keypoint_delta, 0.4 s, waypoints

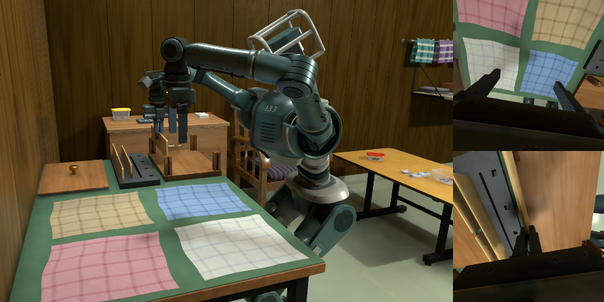R -256 327 1408, -1 100 1, 93 0 37, 5. L -124 212 949, 0 100 0, -34 0 94, 110. Base. Camera 458, 0 26 97, 100 -2 0

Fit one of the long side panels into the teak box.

R500510500504501502495501498 L500500500 B500500500
